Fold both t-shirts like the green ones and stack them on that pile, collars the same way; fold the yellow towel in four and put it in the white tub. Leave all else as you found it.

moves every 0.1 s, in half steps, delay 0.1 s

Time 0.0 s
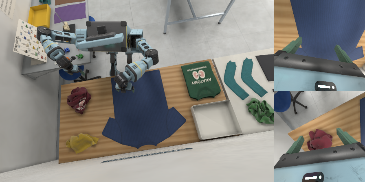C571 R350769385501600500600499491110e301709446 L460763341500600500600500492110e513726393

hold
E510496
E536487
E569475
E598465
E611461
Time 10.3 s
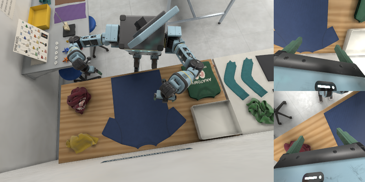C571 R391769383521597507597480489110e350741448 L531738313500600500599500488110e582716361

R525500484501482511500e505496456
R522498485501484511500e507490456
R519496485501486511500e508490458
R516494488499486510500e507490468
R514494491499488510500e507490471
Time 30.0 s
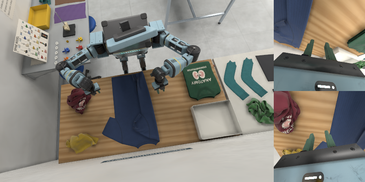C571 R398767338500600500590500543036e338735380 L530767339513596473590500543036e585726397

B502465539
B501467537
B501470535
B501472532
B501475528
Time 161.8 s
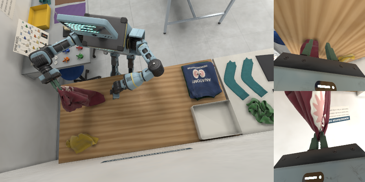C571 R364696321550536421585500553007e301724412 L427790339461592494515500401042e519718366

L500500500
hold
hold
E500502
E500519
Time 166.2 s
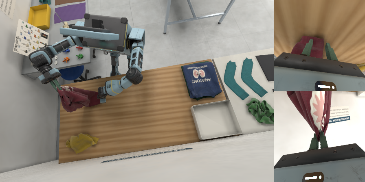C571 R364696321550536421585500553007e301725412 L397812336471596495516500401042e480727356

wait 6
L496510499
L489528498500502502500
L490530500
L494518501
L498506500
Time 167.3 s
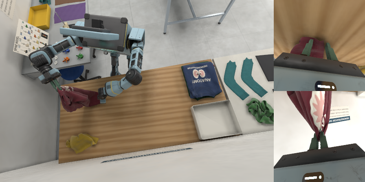C571 R364696321550536421585500553007e301725412 L395816336471595496515500401042e479730355

L498506500
L498506500
L500506500
L500506500
hold
hold
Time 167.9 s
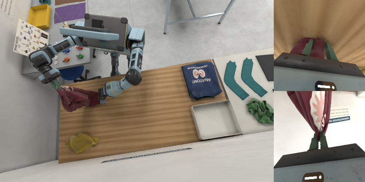C571 R364696321550536421585500553007e301725412 L395817336470595496515500401042e478731355

hold
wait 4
L500506500500500500460
L499506504500500500460
L499506506500500500463
L500506508
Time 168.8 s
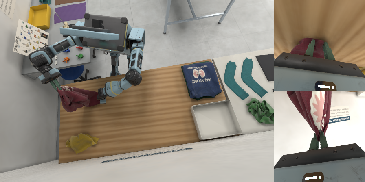C571 R364696321550536421585500553007e301725412 L394817336470595496515501401022e478731355

L500506508498500499500
L500508508
L498508511
L499506513
L501506512
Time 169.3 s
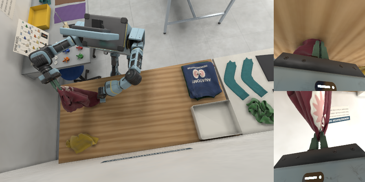C571 R364696321550536421585500553007e301725412 L394817338470595495515500401004e478730356

hold
L501508504
L500508502
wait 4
R504490501 L512490506500496500500
R509478502498500499500 L525470509500492502500
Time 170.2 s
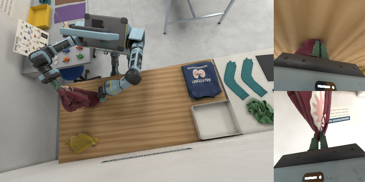C571 R364696321550536421585500553007e301725412 L394817339470595495515500401004e478730356

R515464503495500497500 L537446510501490504500
R519460504495498497500 L546436514501486506500e556444512
R521462503496498499500 L553434514499484506500e561442517
R519464504496498499500 L555438514499484504500
R517472502497498497500 L559444517499482504500
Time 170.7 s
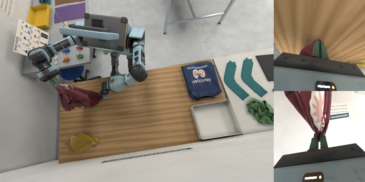C571 R368687322551532420584500554007e304720410 L404803342467594491526500403004e491718358

R517470502 L561442517497480507500
R517474502498498499500 L566448518497480507500
R519476504 L568452517497478505500e585486532
R517478502498498499500 L570454517497478505500e588502533
R515478503496498499500 L572454516497478505500e591514536
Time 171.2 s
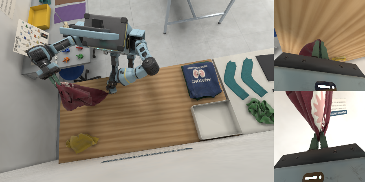C571 R373680323553530420583500555007e308717408 L421788347464592483543500410004e512710366

R515478505 L574454518497478507500e588518543
R517478504498498499500 L572454518497478507500e591526547
R517480502 L572452516497480505500e581528549
R515480501498496499500 L571454514497478505500e576532552
R515478503 L569450515497478505500e568530554
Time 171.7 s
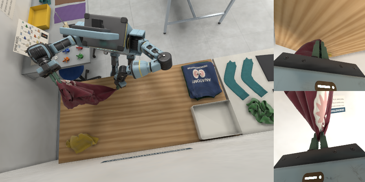C571 R377674323554528421583500556007e311713407 L441775352463589473561500420004e537715378

R515478503498498499500 L569450515497476503500e559530552
R517476504498498499500 L569448515495476503500e551532552
R517480502498498499500 L569450515495476503500e547532553
R515478503495496497500 L569448513497474503500e542530550
R515478503 L569446513497474503500e536528547
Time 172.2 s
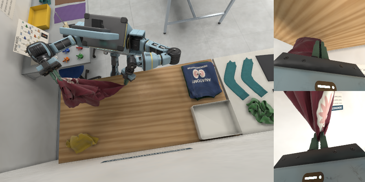C571 R382668324556525421581500558007e314710405 L460761356467586461577500436004e553724393

R515478503498498499500 L567446513495474503500e531528544
R517478504498498499500 L564448512495476503500e527518545
R513484501498498499500 L554460510497482503500e516512535
R509488502498498499500 L536470506499486502500
L517486502
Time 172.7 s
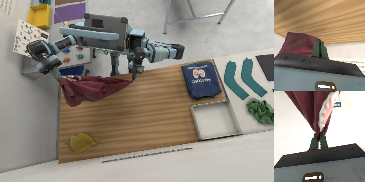C571 R386663324558522422580500560007e318707404 L478747359474583451589501454004e561730405

R500498500
hold
hold
hold
hold
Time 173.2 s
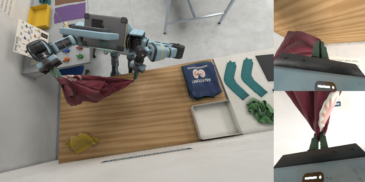C571 R386662325559522422580500560007e318707404 L480746360475583450590501457004e562731406

hold
hold
hold
hold
hold
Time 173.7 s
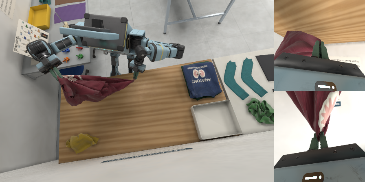C571 R386662325559522422580500560007e318707404 L480746360475583450590501457004e562731406

hold
hold
hold
hold
hold
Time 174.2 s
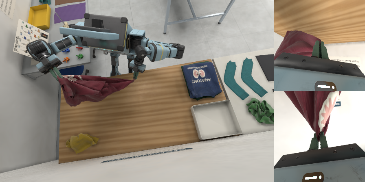C571 R386662325559522422580500560007e318707404 L480746360475583450590501457004e562731406

hold
hold
hold
hold
hold
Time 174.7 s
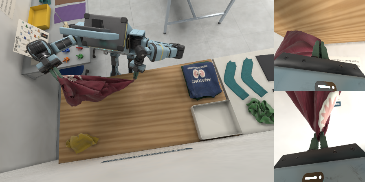C571 R386662325559522422580500560007e318707404 L480746360475583450590501457004e562731406

hold
hold
hold
hold
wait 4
R498502499500506500500 L503504497502498500500
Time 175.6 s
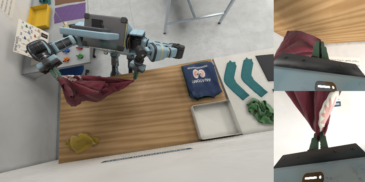C571 R386662325559522422580500560007e318707404 L480746360475583450590501457004e562731406

R497506497502516500500 L505508495504496499500
R495508497504526501500 L506512492505494497500
R495512497504532501500 L508516490507494496500
R493512497502534500500e505470513 L510518489507494496500
R493512496504536499500 L510516489507494496500
